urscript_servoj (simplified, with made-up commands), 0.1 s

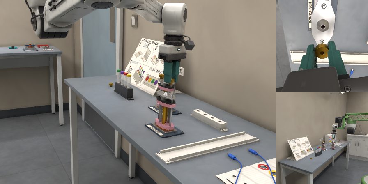R joints 83 107 -93 128 102 -77 -64, 713 -201 1039, 0 0 -100, 96 30 0, 24. Torso joints 423. Base. Camera 188 -1089 1277, 39 88 -27, 92 -40 3
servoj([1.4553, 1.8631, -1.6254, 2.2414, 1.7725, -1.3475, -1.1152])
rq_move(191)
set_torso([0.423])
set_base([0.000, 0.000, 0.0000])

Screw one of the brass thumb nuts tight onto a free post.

servoj([1.4589, 1.8322, -1.6684, 2.2338, 1.7224, -1.3325, -1.1592])
rq_move(255)
set_base([0.000, 0.000, -0.0002])
